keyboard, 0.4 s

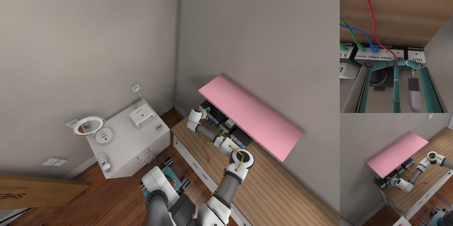R 342 918 493, 57 68 47, -34 -33 88, 7, tips 0 -10 200, 7 5 200, -10 6 201. Base. Camera 1759, 0 89 47, 100 0 0

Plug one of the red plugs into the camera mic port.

> x7 thumb 0 4 0 index -1 -3 -1
